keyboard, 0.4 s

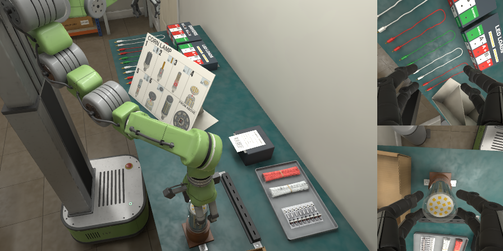R 21 715 377, 0 100 0, -37 0 93, 56, tips 18 -36 146, 18 36 146, -18 36 147, -18 -36 147. L -206 617 1360, 9 100 -5, 97 -9 -22, 80, tips 18 48 147, 18 -48 147, -18 -48 147, -18 48 147. Base. Camera 1656, -1 72 69, 100 1 0

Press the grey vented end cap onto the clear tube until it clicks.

R> d11 r44 w55 e9 z12 thumb 0 -6 0 index 0 6 0 middle 0 6 0 ring 0 -6 0
